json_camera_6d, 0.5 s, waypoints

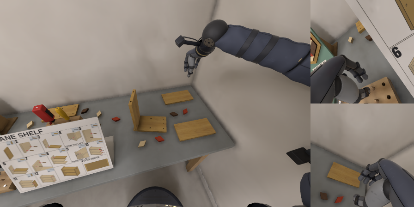R 165 -159 558, 0 68 73, -3 -73 68, 31, tips 15 23 124, 21 70 126, 4 70 125, -13 70 121, -28 72 110. L -734 309 520, 0 68 73, 34 69 -64, 15, tips 15 -31 125, 23 -62 125, 6 -62 125, -10 -40 66, -21 -39 59. Base. Head 0 47. Camera 672, 0 -68 -73
{"right": {"position": [0.165, -0.159, 0.558], "rotation": [-0.999, 0.021, -0.026, -0.034, -0.734, 0.678], "gripper": 0.031, "thumb": [0.015, 0.023, 0.124], "index": [0.021, 0.070, 0.126], "middle": [0.004, 0.070, 0.125], "ring": [-0.013, 0.070, 0.121], "little": [-0.028, 0.072, 0.110]}, "left": {"position": [-0.734, 0.309, 0.520], "rotation": [0.942, -0.244, 0.232, 0.337, 0.690, -0.640], "gripper": 0.015, "thumb": [0.015, -0.031, 0.125], "index": [0.023, -0.062, 0.125], "middle": [0.006, -0.062, 0.125], "ring": [-0.010, -0.040, 0.066], "little": [-0.021, -0.039, 0.059]}, "base": [0.000, 0.000, 0.000], "head": [0.000, 0.821]}

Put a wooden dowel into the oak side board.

{"right": {"position": [0.164, -0.159, 0.558], "rotation": [-0.999, 0.022, -0.026, -0.034, -0.734, 0.678], "gripper": 0.032, "thumb": [0.016, 0.023, 0.124], "index": [0.021, 0.070, 0.126], "middle": [0.004, 0.069, 0.125], "ring": [-0.013, 0.070, 0.121], "little": [-0.028, 0.072, 0.110]}, "left": {"position": [-0.729, 0.336, 0.536], "rotation": [0.942, -0.245, 0.231, 0.337, 0.690, -0.641], "gripper": 0.015, "thumb": [0.015, -0.032, 0.124], "index": [0.023, -0.062, 0.125], "middle": [0.006, -0.062, 0.125], "ring": [-0.010, -0.040, 0.066], "little": [-0.021, -0.039, 0.059]}, "base": [0.000, 0.000, 0.000], "head": [-0.001, 0.821]}
